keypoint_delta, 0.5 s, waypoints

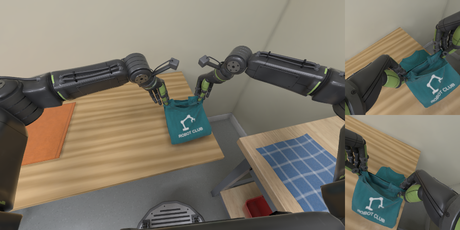R 114 409 442, -24 94 -24, -23 19 95, 3, tips 14 37 126, 21 54 126, 4 56 126, -13 47 122, -27 49 109. L -28 408 417, 31 94 -17, 4 -19 -98, 0, tips 15 -38 125, 23 -51 126, 5 -49 125, -12 -47 122, -28 -49 109. Base. Head -5 50. Camera 591, 0 77 64, 100 0 0

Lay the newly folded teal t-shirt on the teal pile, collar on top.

R496553563505490476506493466t503529488i499485494m501492496r500500500l500501500 L496555559505489473506493472t502474489i496514494m500504498r500500500l500500500 B500500500 E499500
